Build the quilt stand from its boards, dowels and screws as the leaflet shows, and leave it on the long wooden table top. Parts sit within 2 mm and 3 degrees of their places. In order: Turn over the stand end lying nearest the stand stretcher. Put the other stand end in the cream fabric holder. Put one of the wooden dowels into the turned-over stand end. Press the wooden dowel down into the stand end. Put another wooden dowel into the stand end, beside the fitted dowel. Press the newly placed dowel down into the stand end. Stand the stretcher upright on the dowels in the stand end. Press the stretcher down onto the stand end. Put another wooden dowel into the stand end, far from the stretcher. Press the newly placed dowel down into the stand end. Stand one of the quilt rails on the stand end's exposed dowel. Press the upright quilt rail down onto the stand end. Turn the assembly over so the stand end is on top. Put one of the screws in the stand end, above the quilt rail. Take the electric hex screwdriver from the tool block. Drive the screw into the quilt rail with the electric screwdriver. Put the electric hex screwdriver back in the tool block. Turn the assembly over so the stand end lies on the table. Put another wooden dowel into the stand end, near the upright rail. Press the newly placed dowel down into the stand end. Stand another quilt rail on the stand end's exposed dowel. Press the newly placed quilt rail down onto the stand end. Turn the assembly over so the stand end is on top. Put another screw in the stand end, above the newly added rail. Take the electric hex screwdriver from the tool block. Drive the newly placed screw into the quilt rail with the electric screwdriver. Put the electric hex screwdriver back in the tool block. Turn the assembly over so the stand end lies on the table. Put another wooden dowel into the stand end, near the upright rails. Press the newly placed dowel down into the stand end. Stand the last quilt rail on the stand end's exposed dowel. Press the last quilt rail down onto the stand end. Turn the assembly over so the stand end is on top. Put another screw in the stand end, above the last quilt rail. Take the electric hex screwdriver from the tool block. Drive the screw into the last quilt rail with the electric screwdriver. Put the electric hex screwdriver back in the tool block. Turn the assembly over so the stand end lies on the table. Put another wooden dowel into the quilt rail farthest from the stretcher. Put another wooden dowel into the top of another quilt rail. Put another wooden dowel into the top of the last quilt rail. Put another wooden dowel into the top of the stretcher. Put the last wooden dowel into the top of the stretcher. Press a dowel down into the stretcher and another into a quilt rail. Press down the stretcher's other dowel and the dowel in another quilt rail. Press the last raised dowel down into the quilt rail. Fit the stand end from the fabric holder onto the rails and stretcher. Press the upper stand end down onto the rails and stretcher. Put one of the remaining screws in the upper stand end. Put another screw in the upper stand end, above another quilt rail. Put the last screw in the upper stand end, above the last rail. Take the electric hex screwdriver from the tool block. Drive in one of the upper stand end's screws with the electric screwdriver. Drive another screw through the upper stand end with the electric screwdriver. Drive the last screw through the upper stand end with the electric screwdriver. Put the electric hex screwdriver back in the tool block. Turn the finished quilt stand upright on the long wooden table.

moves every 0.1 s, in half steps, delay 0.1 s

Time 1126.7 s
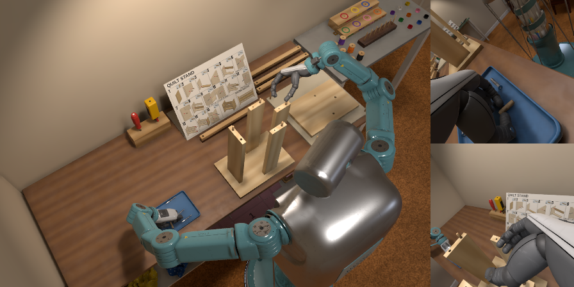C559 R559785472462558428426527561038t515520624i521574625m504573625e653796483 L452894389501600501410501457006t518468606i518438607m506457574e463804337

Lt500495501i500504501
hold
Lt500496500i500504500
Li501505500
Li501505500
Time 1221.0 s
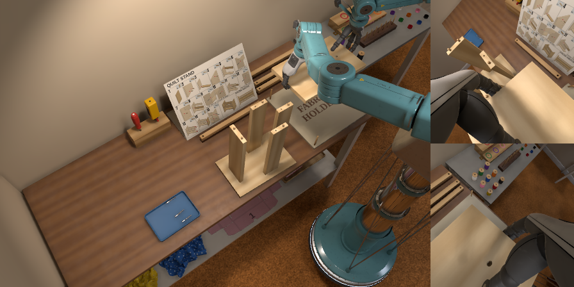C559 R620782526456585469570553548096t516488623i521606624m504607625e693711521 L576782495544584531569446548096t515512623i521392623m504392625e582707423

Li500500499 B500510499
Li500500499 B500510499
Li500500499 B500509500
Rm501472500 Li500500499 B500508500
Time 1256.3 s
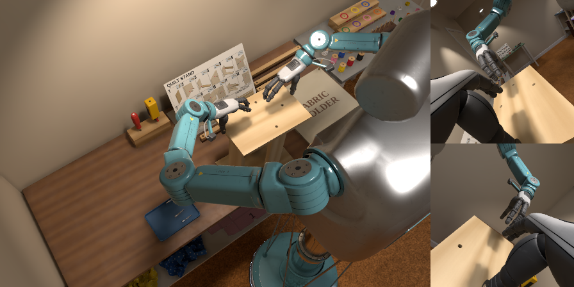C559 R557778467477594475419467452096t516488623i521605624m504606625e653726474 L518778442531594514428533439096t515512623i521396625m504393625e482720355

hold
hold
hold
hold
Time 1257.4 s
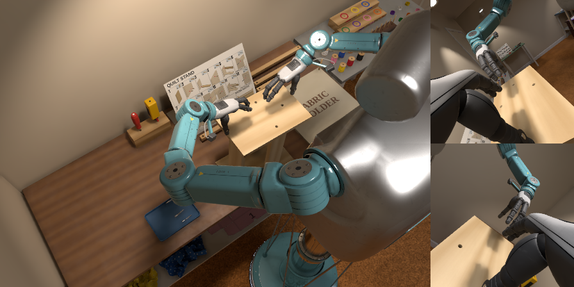C559 R557778467477594475419467452096t516488623i521605624m504606625e653726474 L518778442531594514428533439092t549490624i522383619m504384624e482720355

Lt496419454i503483485
hold
Lt485480489i500497496m501493493
Lt497500502i497508508m500503503
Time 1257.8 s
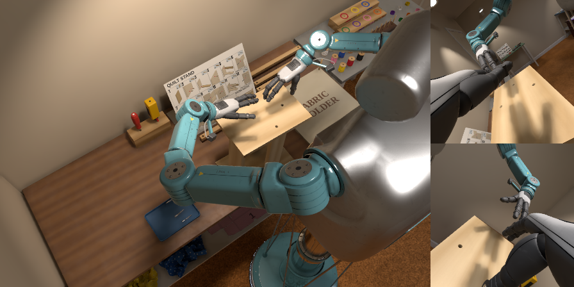C559 R557778467477594475419467452096t516488623i521605624m504606625e653726474 L518778442531594514428533439030t561400576i526359600m504351606e482720355

Lt496514510i491537525m499544520
Lt486527512i491570528m500591504
Lt474538506i495580515m502594466
Lt467541494i499552502m503558453
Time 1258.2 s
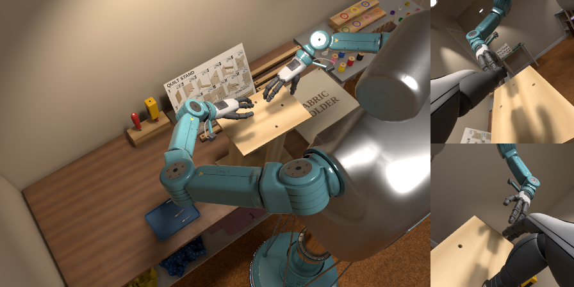C559 R557778467477594475419467452096t516488623i521605624m504606625e653726474 L518778442531594514428533439000t551418589i517411628m503421621e482720355

Lt477530493i500521497m502518469
Lt487518496i500504499
Lt493505497i500503499m500501494
Lt497502498m500500495
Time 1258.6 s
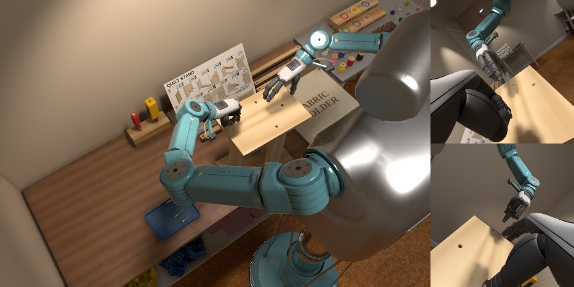C559 R557778467477594475419467452096t516488623i521605624m504606625e653726474 L518778442531594514428533439000t523454582i517449626m506457578e482720355

Rt503502501i501502499 Li500503499
Rt528518502i502511495m500507499 Lt499501499
Rt554549492i503526485m500518496
Rt555577472i504531478m500534487 Lt499500499
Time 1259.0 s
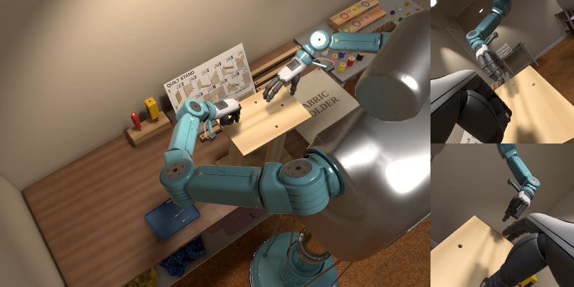C559 R557778467477594475419467452096t533497625i522612621m504610625e653726474 L518778442531594514428533439000t522456581i517453624m506457575e482720355

Rt523589455i504522483m500533484
Rt489570459m500522486
Ri501506493m500511490
Rt487513493i500501498m500507493
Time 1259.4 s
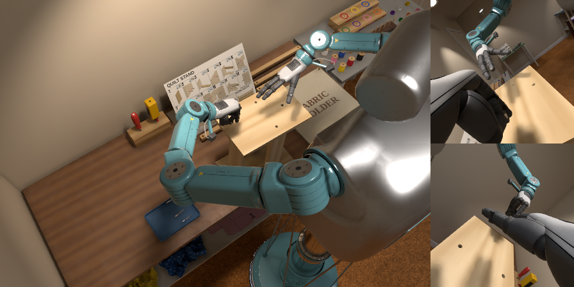C559 R557778467477594475418467452034t569593580i526639602m504647608e653726474 L518778442531594514428533439000t522456580i517453624m506457575e482720355

Rt494498503i494482515m500487509
Rt493483511i491449528m500438520
Rt484469511i491421523m501402493
Rt473458503i497429509m502415457
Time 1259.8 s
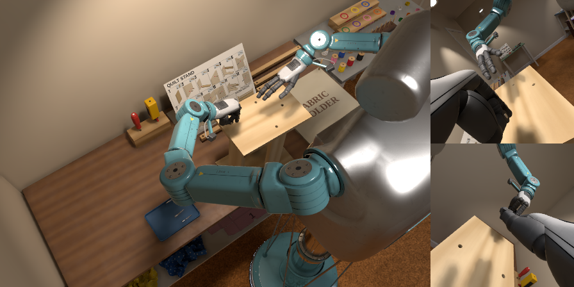C559 R557778467477594475418467452003t555590586i519608623m504609624e653726474 L518778442531594514428533439000t522456580i517453624m506457575e482720355

Rt471461494i500459499m503457452
Rt478473493i501484497
Rt488487495i500497499m500499492
Rt495495499i500498499
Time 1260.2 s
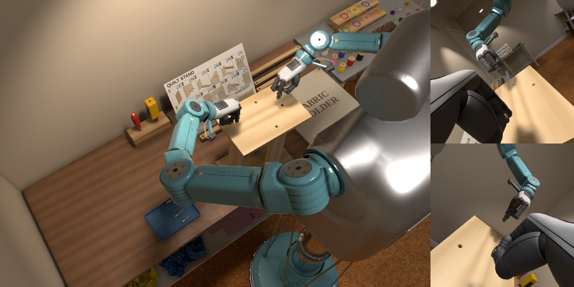C559 R557778467477594475419467452000t524547582i517552626m506544576e653726474 L518778442531594514428533439000t522456580i517453624m506457575e482720355

R500506500t498498499i500496499 L498510500
R500518502i500497499 L496528500
R500534504i501497499 L494548499
R501548506 L492564499
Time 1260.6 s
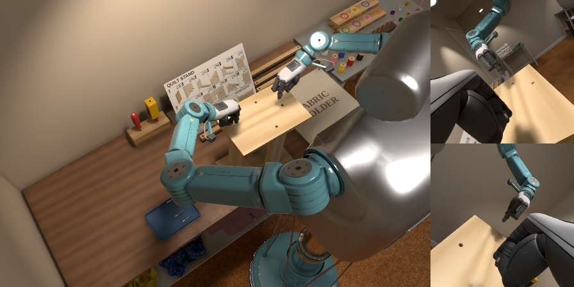C559 R557780468477594475419467452000t521544581i517548625m506544575e652728473 L517782442531594514428533439000t522456580i517453624m506457575e483722356

R501554506i500502501 L492562499500498500500
R502550504i499502501 L496546500
R500540502 L498528500
R500530500500500502500
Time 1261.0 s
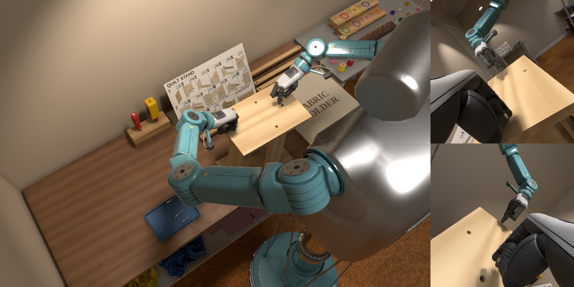C559 R557791469477594475419467452000t521544580i517547624m506544575e649733471 L516793442531594514428533439000t522456580i517453624m506457575e487728358

R500520500 L500506498500500500500
R500514500 L500506500
R500512500 L500510500
R500512500 L500512502
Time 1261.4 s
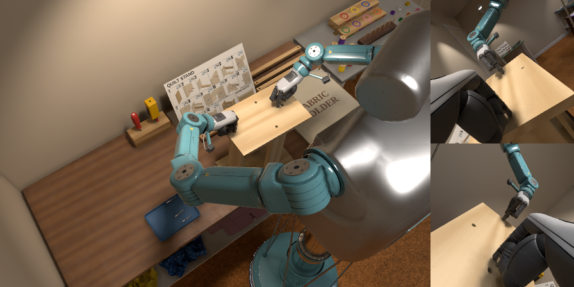C559 R557795469476594475419466452000t521544580i517548625m506544575e648734469 L516795441531594514428533439000t522456580i517453624m506457575e487728358

R502514500 L500514500
R502518500 L500516500
R502520500 L498518500
Li500497501
